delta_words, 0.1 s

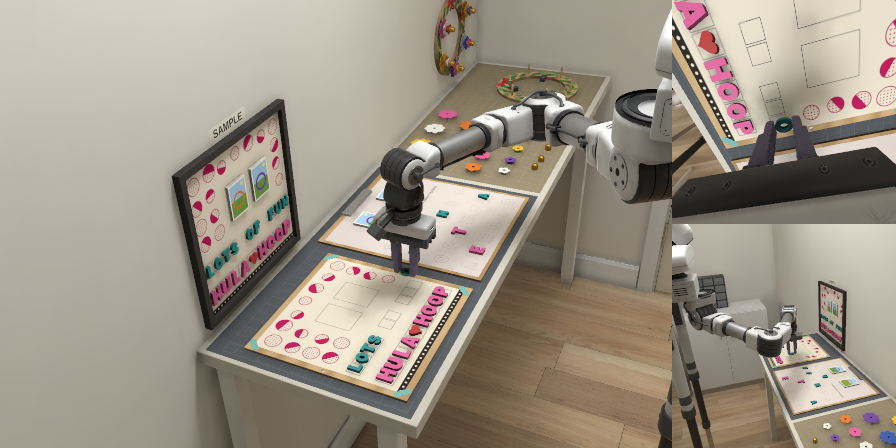R 74 881 1193, 0 100 1, -88 0 48, 23. Base. Camera 929, -4 54 84, 100 7 0

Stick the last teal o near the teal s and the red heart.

R left 24 near 54 tipaway 0 close 4 B500500500
